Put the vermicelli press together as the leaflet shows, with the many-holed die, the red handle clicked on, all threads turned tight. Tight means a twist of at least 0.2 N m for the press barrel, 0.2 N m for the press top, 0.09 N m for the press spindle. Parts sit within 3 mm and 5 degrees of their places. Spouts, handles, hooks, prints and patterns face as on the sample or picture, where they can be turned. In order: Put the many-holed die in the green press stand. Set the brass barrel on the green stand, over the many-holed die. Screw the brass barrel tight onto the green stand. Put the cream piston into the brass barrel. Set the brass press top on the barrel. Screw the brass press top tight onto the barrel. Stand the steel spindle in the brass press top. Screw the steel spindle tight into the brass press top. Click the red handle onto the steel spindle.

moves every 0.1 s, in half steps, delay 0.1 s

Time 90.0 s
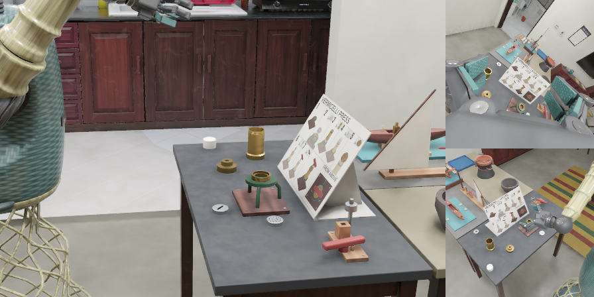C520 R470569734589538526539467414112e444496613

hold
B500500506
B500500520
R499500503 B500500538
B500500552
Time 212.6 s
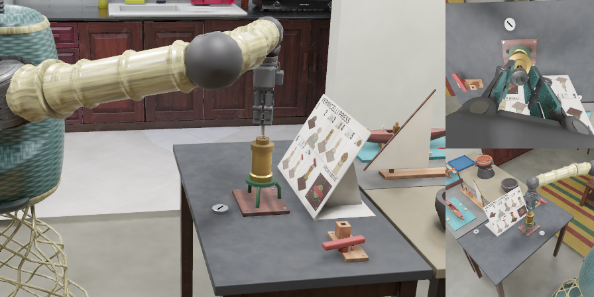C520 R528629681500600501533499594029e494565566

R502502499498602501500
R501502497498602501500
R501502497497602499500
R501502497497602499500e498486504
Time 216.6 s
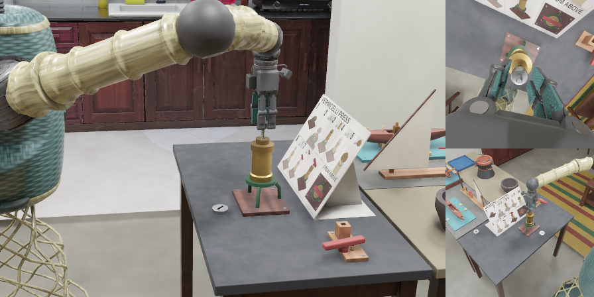C520 R528632681501600500543500410042e491553569

R500500500501400502500
R500498500500400500500
R498500501500398500500
R498500501500398500500e508526494
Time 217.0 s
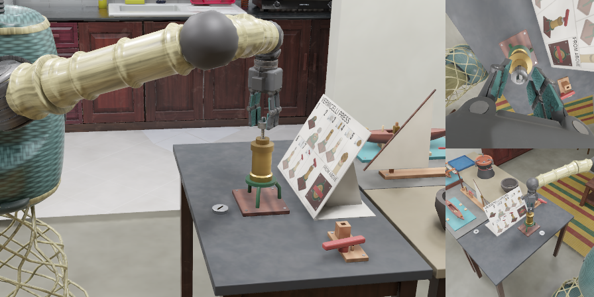C520 R528632681500600500594500466042e492557567

R500500500500400500500
R500502500500400500500
R499500503500398500500
R498498501500398500500
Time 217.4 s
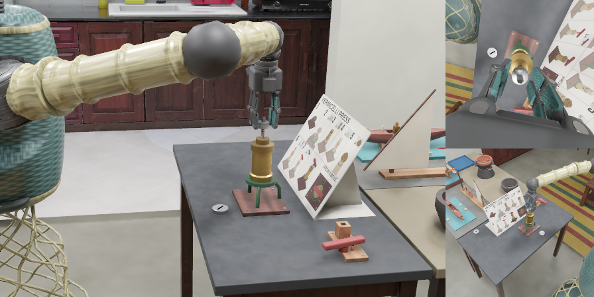C520 R528632681500600500591500541042e494562567

R498498501500400500500e505522497
R500500500500400500500
R500500500500398500500
R498500501500398500500
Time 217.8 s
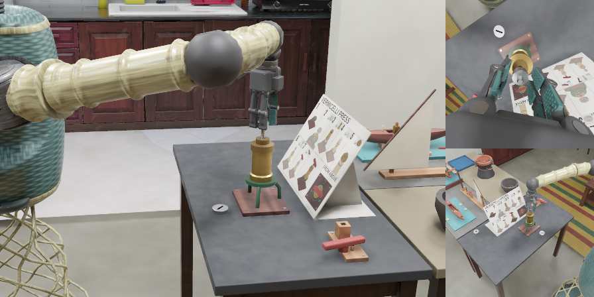C520 R528632681500600500537500593042e494566566

R498500501500400500500
R500500500500400500500e505522497
R500500500500398500500
R500500500500398500500
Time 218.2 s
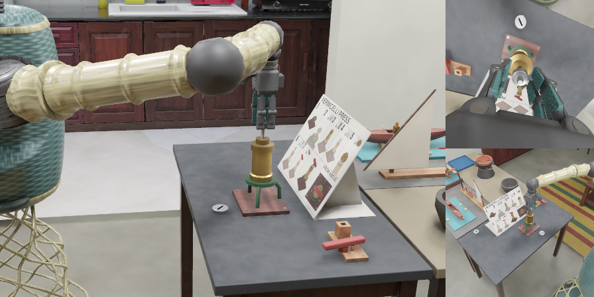C520 R528632681500600500462500592042e495570565

R499500503500404500500
R498498504500424500500
R498500501500450500475
hold
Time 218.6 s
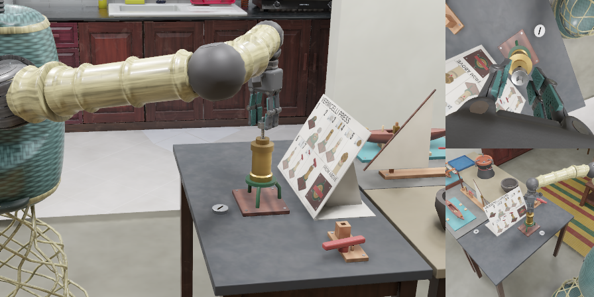C520 R528632681500600500418500557040e496572566

R500500500500508500500
R498500501500550500500e500500500
R498500501500584500500
R500500500500598500500
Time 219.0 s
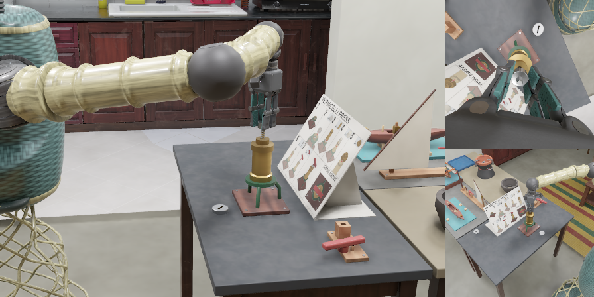C520 R528632681500600500440500580028e496571565

R500500500500602500500
R500500500500602500500e498488504
R500500500500600500500
R500500500498600501500
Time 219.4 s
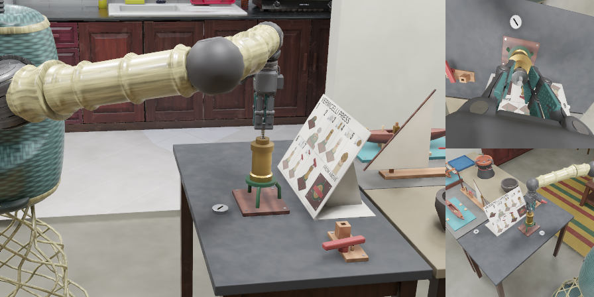C520 R528632681500600501513499599028e495568566

R500500500498602501500
R502500499500602500500e497486502
R501500497498600501500
R501500497498600501500
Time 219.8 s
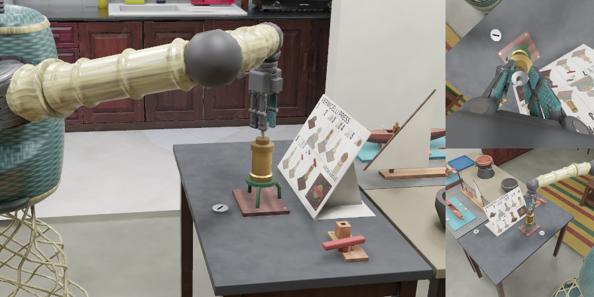C520 R528633681500600501578500562028e494564566

R499500498497602499500e497484507
R499500498497602499500
R499500498498600501500
R499500498498600501500
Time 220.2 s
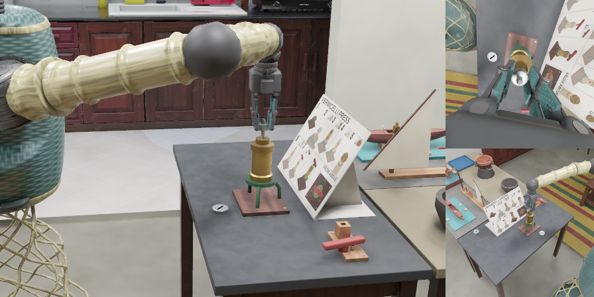C520 R528633682500600501600500490028e493560567

R498500497498602501500
R498500497498602501500e495482503
R498500497498600501500
R498500497498600501500
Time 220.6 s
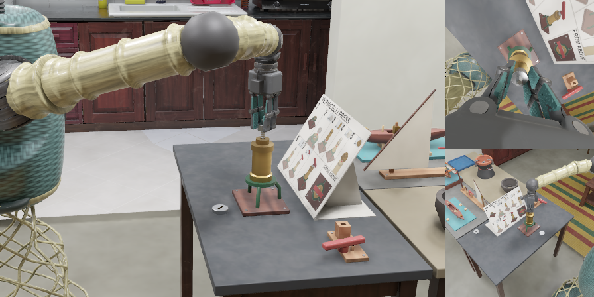C520 R528634681501600500565500424028e492556568

R496500498498602501500
R496500498498602501500e494480506
R496500498498600501500
R496500498500600500500
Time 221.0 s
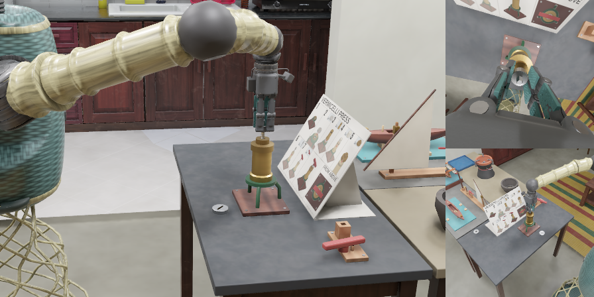C520 R529634681501600500494500400028e491551570

R497500499498604501500
R497500499498606501500
R497502499500606500500e491474508
R497502499500606500500
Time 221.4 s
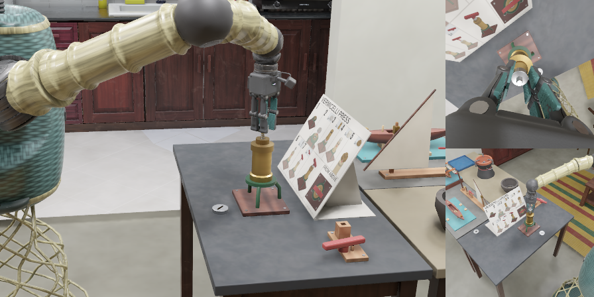C520 R528634681501600500424500435028e489544572

R497502499500606500500
R497502499498602501500
R497500499498580501500
R497500499500554500500e494486506
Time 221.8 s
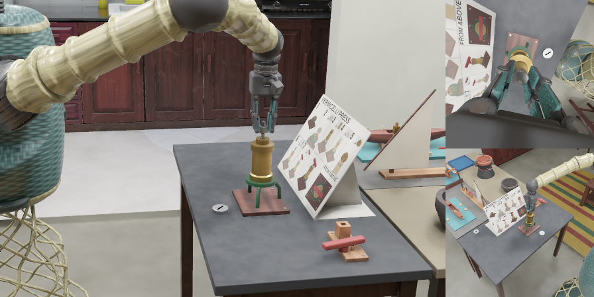C520 R528635681500600500400500502028e486538576

R498500501500528500500
hold
hold
R498500501500496500514
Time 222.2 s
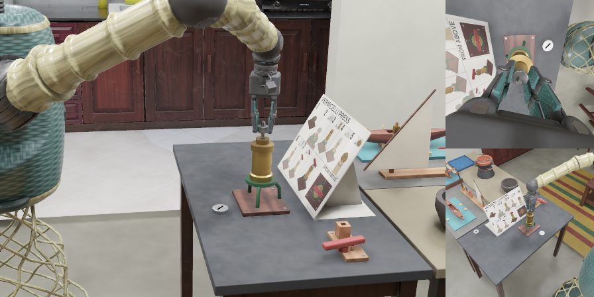C520 R528635681500600500401500514028e486537576

R498500501500484500500
R498500501500446500500
R500498500500412500500
R500500500500396500500
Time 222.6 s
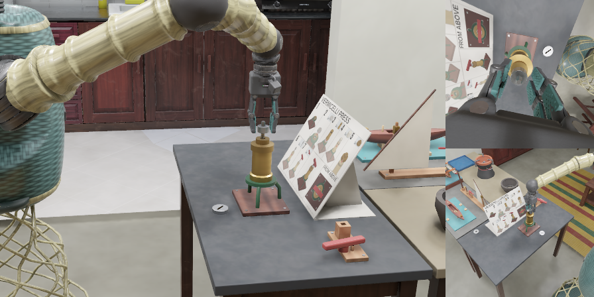C520 R528635681500600500403500476042e487540574

R500500500500394500500e513538484
R500498500500394500500
R500500500500394500500
R498500501500396500500
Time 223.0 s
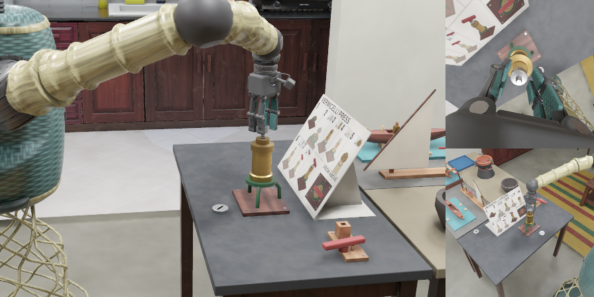C520 R528635681500600500450500413042e490547571

R498500501500398500500
R501500502500398500500e509532489
R500500500500398500500
R500500500500400500500
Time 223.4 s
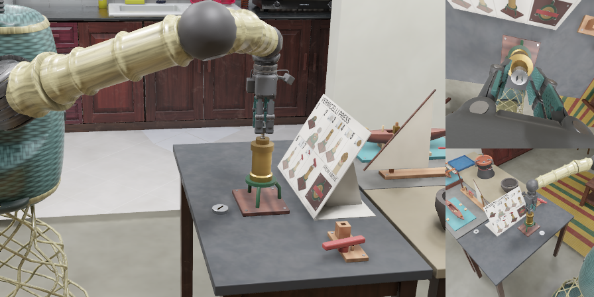C520 R528635681500600500525500403042e491554569

R498500501500400500500
R498498501500398500500
R498500501500398500500e507526493
R500500500500400500500
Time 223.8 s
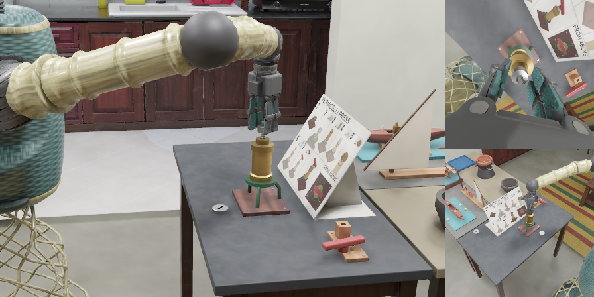C520 R528635681500600500586500448042e493558568

R500500500500400500500
R499500503500398500500
R498500501500398500500e506524498
R500500500500400500500
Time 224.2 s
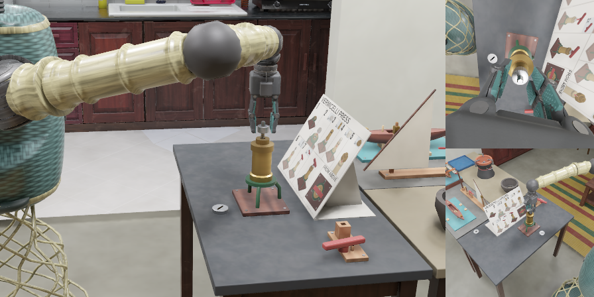C520 R528635681500600500597500523042e494563567

R500500500500400500500
R498498501500398500500
R498500501500398500500
R500500500500400500500e505522497
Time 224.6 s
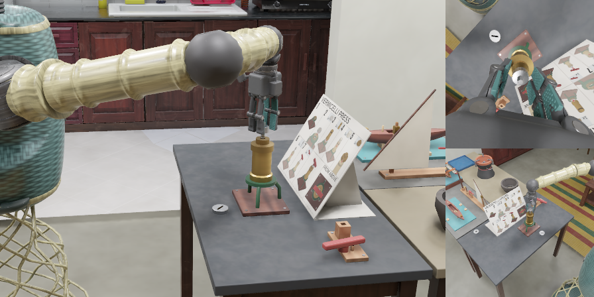C520 R528635681500600500554500584042e495566566

R500500500500400500500
R500500500500398500500
R499498503500398500500
R499500503500400500500
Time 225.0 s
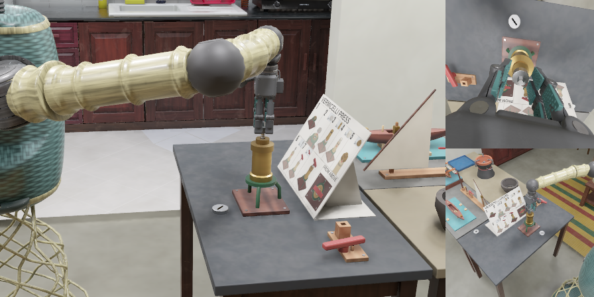C520 R528635681500600500480500598042e495570566

R498500501500400500500e504518499
R500500500500402500500
R500500500500420500500
R498500501500446500475
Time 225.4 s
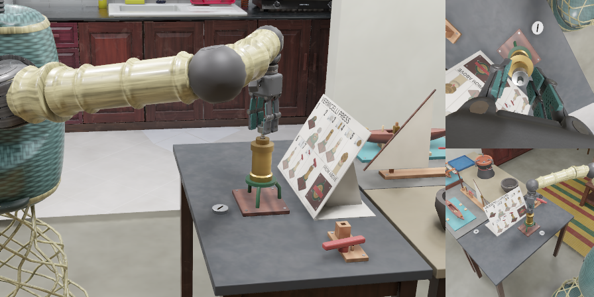C520 R528635681499600500422500562042e496573565

hold
R498500501500506500500
R500500500500546500500
R500500500499582498500e498494501
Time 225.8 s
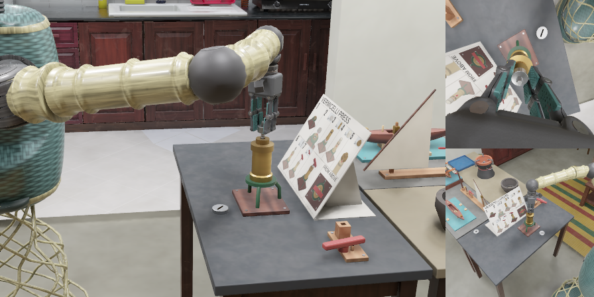C520 R528635681499600500425499566028e496572565

R500502500499598498500
R500502500500602500500
R500502500500602500500
R500502500500600500500
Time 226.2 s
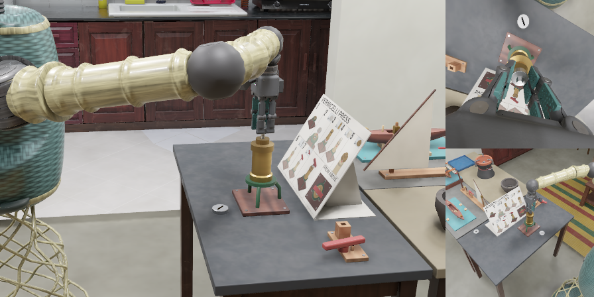C520 R528635681500600501490499600028e495570566

R500502500498600501500e498490501
R502502499498602501500
R502502499498602501500
R502502499498600501500
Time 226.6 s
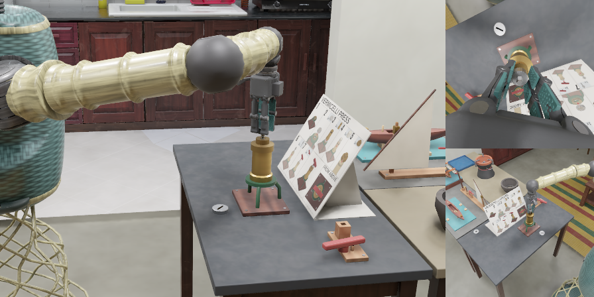C520 R528636681500600501562499578028e495567566

R501502497498600501500e498486504
R501502497498602501500
R501502497498602501500
R501502497498602501500
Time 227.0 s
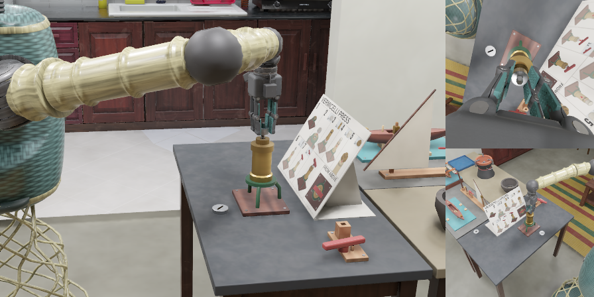C520 R528636682501600501599499513028e494563567

R501502497498600501500e497484507
R498502497498600501500
R498502497499602503500
R498502497499602503500e496484505
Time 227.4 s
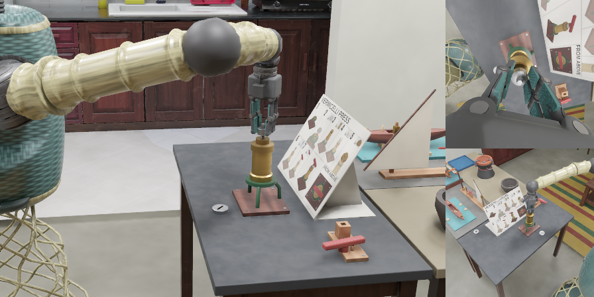C520 R528637682501600500580499440028e493558568

R498502497499600503500
R498502497499600503500
R496502498499602503500
R496502498501602502500e494482506
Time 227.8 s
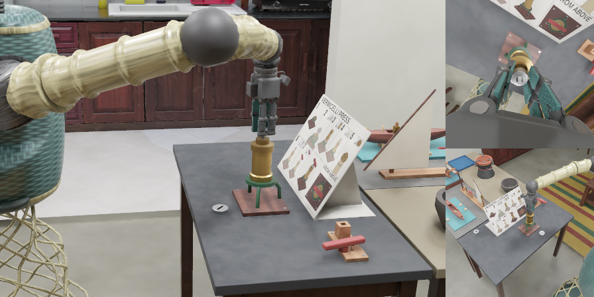C520 R529637681501600500516500401028e492554570

R496502498501600502500
R496502498501600502500
R496502498500602500500e493478507
R497502499500602500500
